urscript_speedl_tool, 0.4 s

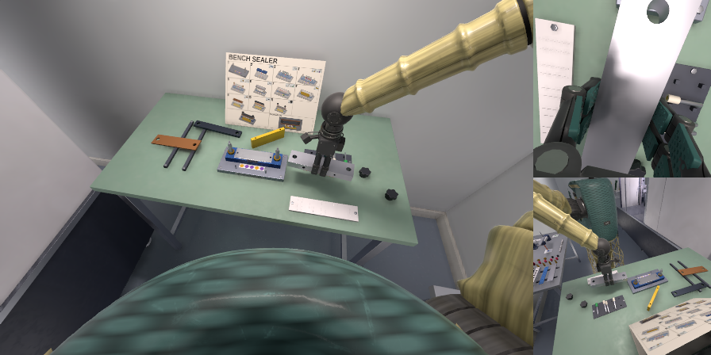R 191 592 490, 0 100 0, 31 0 95, 58. Base. Head -3 54. Camera 695, 0 81 59, 100 0 0

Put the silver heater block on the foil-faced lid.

speedl(in_tool([0.190, 0.014, -0.086, 0.00, -0.01, -0.10]), a=5)
rq_move(144)
set_base([0.000, 0.000, 0.000])
set_head([0.00, 0.00])
